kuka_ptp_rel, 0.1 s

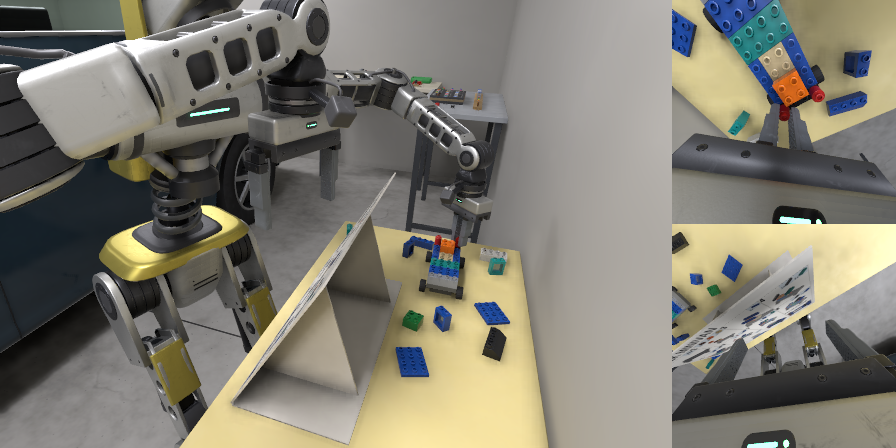R joints 100 22 -75 110 -75 104 -88, 340 -36 321, 0 0 -100, 0 -100 0, 110. L joints 86 79 -108 92 88 -68 -101, 388 470 75, 0 0 -100, -91 40 0, 14. Torso joints 409. Base. Camera 670 -374 532, -55 70 -45, 78 63 3

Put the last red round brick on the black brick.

L: PTP_REL {A1 -0.23, A2 -0.13, A3 -0.07, A4 -0.17, A5 0.00, A6 0.29, A7 -0.02}
L: GRIP(6.3)
